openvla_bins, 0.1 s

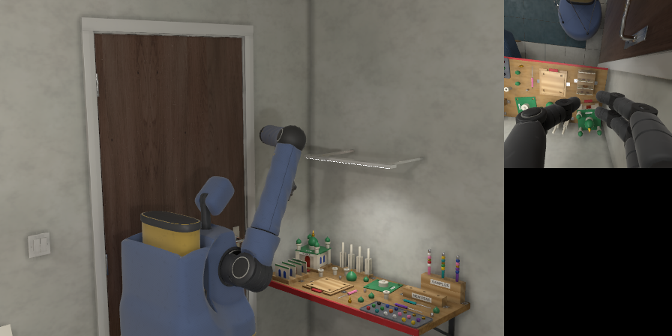R 156 135 3084, 1 99 16, -72 -10 69, 25, tips 0 -24 177, 15 23 178, -15 23 178. Base. Camera 1049, -1 -99 -16

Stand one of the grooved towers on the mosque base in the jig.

128 129 128 128 128 128 42 128 128 128 128 128 128 128 128 128 128 128 128
